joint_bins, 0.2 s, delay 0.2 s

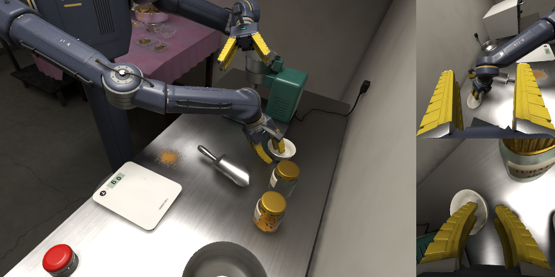R joints 70 -20 -83 38 -139 61 58, 722 304 33, 40 37 -84, -12 -89 -44, 35. L joints 22 63 -10 130 -116 51 -29, 551 276 308, 69 -66 -30, -73 -63 -28, 110. Camera 1010 -269 660, -53 49 -69, 64 77 5

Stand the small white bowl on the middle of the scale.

128 128 128 128 128 128 128 1 128 128 128 128 128 128 128 255
